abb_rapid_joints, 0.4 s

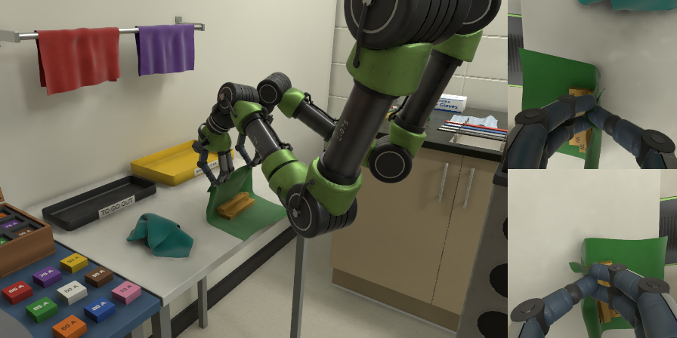R joints -14 10 111 -11 -82 -166, 557 -128 112, 0 0 -100, -100 5 0, 0, tips 0 -4 141, 12 5 144, -12 3 144. L joints -25 14 105 -16 -82 -158, 558 33 110, 0 0 -100, 100 1 0, 0, tips 0 4 141, 12 -5 143, -12 -6 144. Torso joints 660. Base. Camera -88 822 549, 52 -77 -37, -83 -56 2
T_ROB_R: MoveAbsJ [-13.6,10.1,111.4,-10.9,-82.4,-165.8], vmax, fine, tool0;
T_ROB_R: g_MoveTo 0.0;
T_ROB_R: Set_thumb [0.0,-3.7,140.8];
T_ROB_R: Set_index [11.5,5.4,143.9];
T_ROB_R: Set_middle [-11.5,3.1,143.6];
T_ROB_L: MoveAbsJ [-24.9,14.3,105.3,-16.3,-82.4,-157.5], vmax, fine, tool0;
T_ROB_L: g_MoveTo 0.0;
T_ROB_L: Set_thumb [0.0,4.4,140.8];
T_ROB_L: Set_index [11.5,-4.9,143.3];
T_ROB_L: Set_middle [-11.5,-5.6,143.6];
Set_torso [660.4];
Set_base [0.0,0.0,0.0];

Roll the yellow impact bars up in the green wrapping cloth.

T_ROB_R: MoveAbsJ [-13.6,10.1,111.5,-10.9,-82.8,-165.8], vmax, fine, tool0;
T_ROB_R: Set_thumb [0.0,15.6,128.8];
T_ROB_R: Set_index [11.5,-12.4,134.8];
T_ROB_R: Set_middle [-11.5,-12.1,135.2];
T_ROB_L: MoveAbsJ [-25.0,14.3,105.5,-16.3,-82.7,-157.6], vmax, fine, tool0;
T_ROB_L: Set_thumb [0.0,-14.5,129.0];
T_ROB_L: Set_index [11.5,10.7,135.3];
T_ROB_L: Set_middle [-11.5,10.3,135.2];
Set_base [-0.2,0.0,0.0];
